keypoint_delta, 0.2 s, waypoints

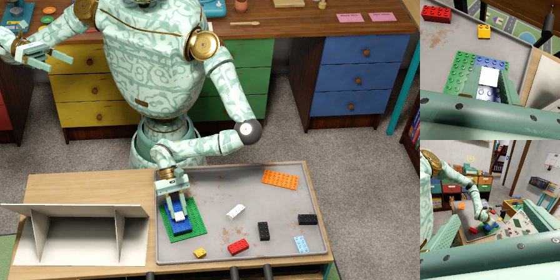R -450 1016 1326, 91 11 -40, -33 -39 -86, 110. L -73 1421 1060, 25 66 -71, -94 1 -33, 31. Base. Camera 1490, 2 71 70, 100 -2 0

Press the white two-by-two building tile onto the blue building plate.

R500500500500500500500500500 L499502500529499511474499491 B500500500
